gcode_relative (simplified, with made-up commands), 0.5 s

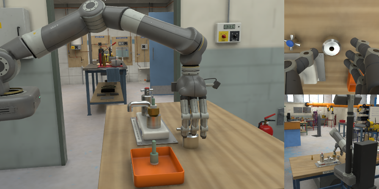R 687 -265 79, 1 0 -100, -22 -97 0, 66, tips 0 -44 176, 30 54 186, 0 45 178, -30 46 184. Camera 304 -1018 349, 27 95 -19, 96 -28 -3

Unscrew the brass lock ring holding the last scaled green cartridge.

G91 G1 X-29.3 Y44.2 Z86.1 A-0.2 B0.0 C-42.3 S66.3
M100 (index) 0.0 -8.8 -2.8
M100 (ring) 0.0 -10.0 -4.1
